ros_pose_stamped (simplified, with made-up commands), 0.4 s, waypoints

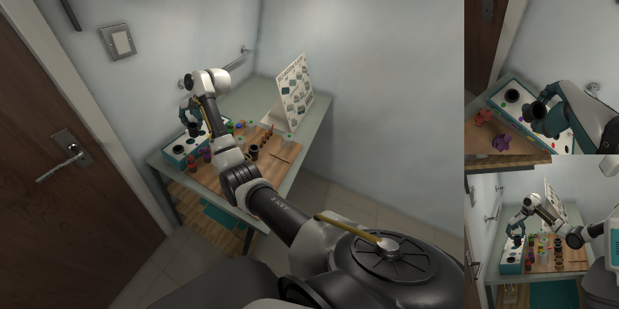R 657 -176 175, 2 2 -100, 83 56 3, 42, tips 15 17 124, 24 73 125, 7 74 126, -10 42 56, -22 42 51. Base. Head -28 45. Camera 90 -41 623, 58 -33 -74, -47 -88 2
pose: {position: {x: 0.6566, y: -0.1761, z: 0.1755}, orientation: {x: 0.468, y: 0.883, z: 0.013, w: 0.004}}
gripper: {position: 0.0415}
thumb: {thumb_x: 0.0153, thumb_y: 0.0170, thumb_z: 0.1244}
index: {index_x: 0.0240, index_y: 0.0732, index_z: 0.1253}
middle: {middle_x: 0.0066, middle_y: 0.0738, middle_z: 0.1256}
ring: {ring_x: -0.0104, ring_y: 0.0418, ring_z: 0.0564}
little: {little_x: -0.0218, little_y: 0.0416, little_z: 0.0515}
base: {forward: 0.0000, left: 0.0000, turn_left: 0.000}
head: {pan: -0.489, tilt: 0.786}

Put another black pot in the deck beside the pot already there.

pose: {position: {x: 0.6886, y: -0.1627, z: 0.1520}, orientation: {x: 0.449, y: 0.893, z: 0.018, w: 0.007}}
gripper: {position: 0.0270}
thumb: {thumb_x: 0.0162, thumb_y: 0.0351, thumb_z: 0.1213}
index: {index_x: 0.0228, index_y: 0.0649, index_z: 0.1244}
middle: {middle_x: 0.0064, middle_y: 0.0644, middle_z: 0.1233}
ring: {ring_x: -0.0102, ring_y: 0.0437, ring_z: 0.0555}
little: {little_x: -0.0210, little_y: 0.0408, little_z: 0.0521}
base: {forward: 0.0001, left: 0.0001, turn_left: 0.000}
